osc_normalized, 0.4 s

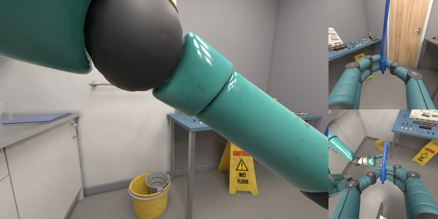R 433 -434 391, 44 54 -71, 77 -64 0, 6, tips 0 -12 144, 12 11 146, -12 12 146. L 557 -312 118, 77 -64 -4, -64 -76 -9, 7, tips 0 12 144, 12 -12 146, -12 -13 146. Base. Camera 198 22 241, 96 24 -14, 24 -97 0

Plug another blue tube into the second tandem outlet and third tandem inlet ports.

[0.000, 0.000, 0.000, 0.000, 0.000, 0.000, 1.00, 0.000, 0.000, 0.000, 0.000, 0.000, 0.000, 0.000, 0.000, 0.000, 0.000, 0.000, 0.000, 0.000, 0.000, 0.000, 1.00, 0.000, 0.000, 0.000, 0.000, 0.000, 0.000, 0.000, 0.000, 0.000, -0.748, -0.238, 0.208]
